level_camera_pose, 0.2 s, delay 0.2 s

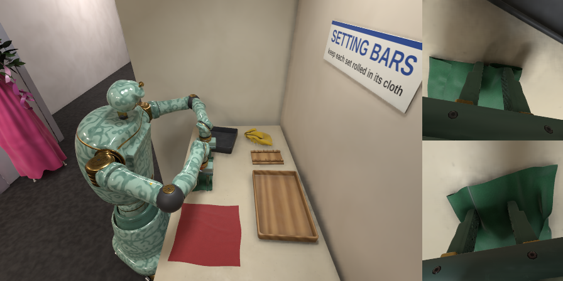R -84 767 735, -1 100 0, -100 -1 7, 40. L -67 768 942, -1 100 0, 100 1 -5, 26. Base. Camera 786, -3 57 82, 100 5 0
R479692434499600500400499507040 L483692486499600500600501495026 B500500500

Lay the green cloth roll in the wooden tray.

L483693486
